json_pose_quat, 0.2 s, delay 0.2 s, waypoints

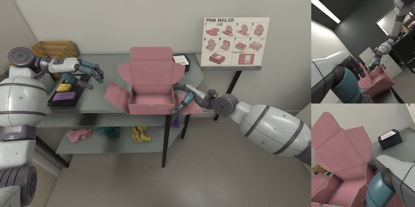R 738 -75 31, -3 89 -45, 100 4 3, 119, tips 20 -21 147, 31 141 144, 6 139 151. L 733 272 144, 12 -61 -78, 2 79 -62, 53, tips 21 -21 153, 30 -94 155, 5 -94 155. Base. Head 0 46. Camera 229 0 527, 70 0 -72, 0 -100 0
{"right": {"position": [0.738, -0.075, 0.031], "rotation": [0.369, -0.585, -0.620, -0.370], "gripper": 0.119, "thumb": [0.020, -0.021, 0.147], "index": [0.031, 0.141, 0.144], "middle": [0.006, 0.139, 0.151]}, "left": {"position": [0.733, 0.272, 0.144], "rotation": [0.059, -0.008, 0.943, -0.326], "gripper": 0.053, "thumb": [0.021, -0.021, 0.153], "index": [0.030, -0.094, 0.155], "middle": [0.005, -0.094, 0.155]}, "base": [0.000, 0.000, 0.000], "head": [-0.001, 0.799]}

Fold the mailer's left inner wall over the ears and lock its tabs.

{"right": {"position": [0.738, -0.074, 0.030], "rotation": [0.372, -0.589, -0.617, -0.366], "thumb": [0.019, -0.009, 0.150], "index": [0.030, 0.138, 0.145], "middle": [0.005, 0.121, 0.154]}, "left": {"position": [0.730, 0.288, 0.053], "rotation": [0.033, -0.011, 0.889, -0.456], "thumb": [0.021, -0.020, 0.153], "index": [0.030, -0.094, 0.154], "middle": [0.006, -0.095, 0.155]}, "base": [0.000, -0.001, 0.001], "head": [0.001, 0.797]}
